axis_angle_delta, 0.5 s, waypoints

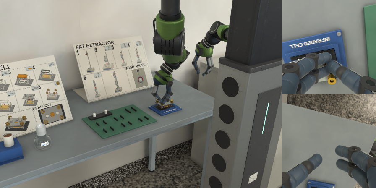R 389 -290 142, 0 0 -100, -95 -32 0, 20, tips 0 -19 146, 12 18 146, -12 18 146. L 364 -12 57, 0 0 -100, 30 95 0, 0, tips 0 4 143, 12 -6 146, -12 -4 146. Base. Camera -678 854 681, 75 -53 -40, -57 -82 2

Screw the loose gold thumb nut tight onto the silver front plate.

right position: 0.0 0.0 0.0; rotation: -0.95 0.30 -0.02 0.1; gripper: 2.0; thumb: 0.0 0.0 0.0; index: 0.0 0.1 0.0; middle: 0.0 0.0 0.0
left position: 0.1 -0.2 -0.2; rotation: 0.00 0.00 -1.00 73.8; gripper: 0.0; thumb: 0.0 -0.5 -0.1; index: 0.0 0.4 -0.2; middle: 0.0 0.5 -0.2
